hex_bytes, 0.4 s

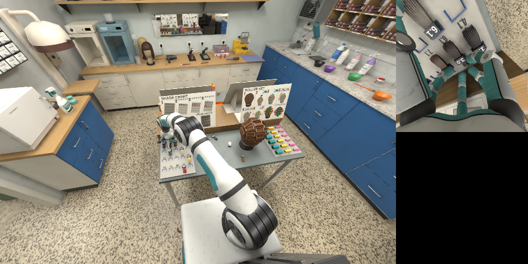R -235 858 671, -2 99 12, -18 -12 98, 92, tips 0 -119 127, 25 -7 146, 13 17 147, -13 18 147, -25 -8 147. Base. Head -11 48. Camera 906, 0 75 67, 100 0 0

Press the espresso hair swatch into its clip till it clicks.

8057EA86C8008008006A4800800800800800800800800800800800800800800800800800800800800
